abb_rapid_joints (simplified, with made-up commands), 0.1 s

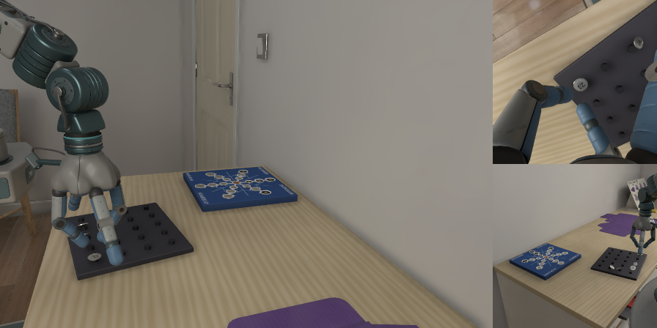R joints 112 -73 30 99 0 50 -54, 313 -411 71, 0 -1 -100, 97 26 0, 14, tips 0 -16 157, 124 0 138, 0 16 158, -124 0 138. Torso joints 548. Base. Camera 321 -1077 403, 38 88 -29, 92 -39 3
MoveAbsJ [112.4,-73.4,30.3,99.4,0.5,50.3,-54.1], v10, fine, tool0;
g_MoveTo 13.6;
Set_thumb [0.0,-16.3,157.3];
Set_index [123.8,0.0,138.3];
Set_middle [0.0,16.3,157.6];
Set_ring [-124.0,0.0,138.2];
Set_torso [548.0];
Set_base [0.0,0.0,0.0];

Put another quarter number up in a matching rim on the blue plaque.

MoveAbsJ [112.4,-73.6,30.3,99.7,0.5,49.9,-53.9], v20, fine, tool0;
g_MoveTo 13.4;
Set_index [124.1,0.0,138.0];
Set_middle [0.0,16.2,157.6];
Set_ring [-124.5,0.0,138.1];
Set_base [0.1,0.0,0.0];
